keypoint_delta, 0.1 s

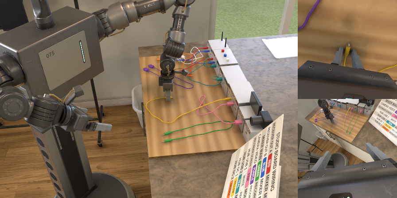R -209 670 764, 51 66 55, 73 0 -68, 110. L 42 1002 1294, 0 100 1, -5 1 -100, 27. Base. Camera 1028, -4 62 79, 100 6 0

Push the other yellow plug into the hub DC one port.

R500500500 L499500500501501506501501494 B500500500
